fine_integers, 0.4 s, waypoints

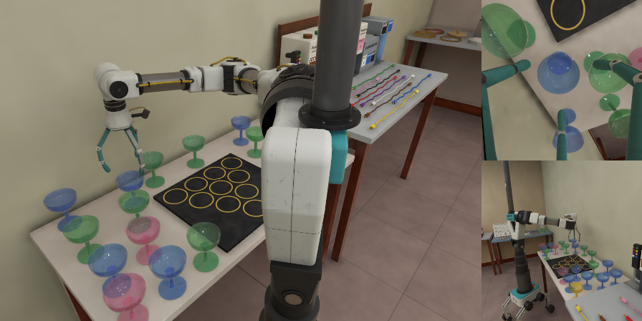R 571 -338 171, 0 0 -100, -6 100 0, 115, tips 0 -64 200, 55 32 200, -55 32 200. Base. Camera 21 450 771, 18 -82 -55, -98 -22 0
57076,-33815,17084,1012,-31359,-24,11467,0,-6385,19976,5512,3186,19979,-5516,3186,19978,0,0,0

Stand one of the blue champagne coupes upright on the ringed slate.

57674,-34098,15429,1025,-31426,7,11293,0,-6371,19978,5491,3099,19979,-5495,3100,19978,8,19,0
